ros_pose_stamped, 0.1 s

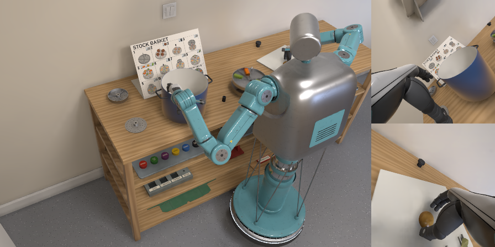R 521 -414 875, 0 0 -100, 84 -55 0, 56, tips 15 11 125, 21 82 125, 4 82 125. L 293 520 1092, 34 -6 -94, -93 16 -34, 96, tips 15 12 123, 21 -106 124, 4 -106 125. Base. Camera -748 1096 2128, 61 -37 -70, -50 -87 3
right_pose: {position: {x: 0.5213, y: -0.4143, z: 0.8751}, orientation: {x: 0.880, y: 0.474, z: -0.002, w: 0.002}}
right_gripper: {position: 0.0560}
right_thumb: {thumb_x: 0.0151, thumb_y: 0.0110, thumb_z: 0.1246}
right_index: {index_x: 0.0215, index_y: 0.0818, index_z: 0.1255}
right_middle: {middle_x: 0.0043, middle_y: 0.0823, middle_z: 0.1255}
left_pose: {position: {x: 0.2925, y: 0.5202, z: 1.0920}, orientation: {x: -0.633, y: 0.754, z: -0.134, w: 0.112}}
left_gripper: {position: 0.0960}
left_thumb: {thumb_x: 0.0151, thumb_y: 0.0120, thumb_z: 0.1231}
left_index: {index_x: 0.0212, index_y: -0.1056, index_z: 0.1242}
left_middle: {middle_x: 0.0041, middle_y: -0.1062, middle_z: 0.1253}
base: {forward: 0.0000, left: 0.0000, turn_left: 0.000}

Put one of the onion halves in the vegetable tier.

right_pose: {position: {x: 0.5210, y: -0.4134, z: 0.8671}, orientation: {x: 0.880, y: 0.475, z: -0.001, w: 0.002}}
right_thumb: {thumb_x: 0.0152, thumb_y: 0.0111, thumb_z: 0.1246}
right_middle: {middle_x: 0.0043, middle_y: 0.0821, middle_z: 0.1256}
left_pose: {position: {x: 0.2924, y: 0.5202, z: 1.0921}, orientation: {x: -0.633, y: 0.754, z: -0.134, w: 0.112}}
base: {forward: -0.0002, left: -0.0002, turn_left: 0.000}
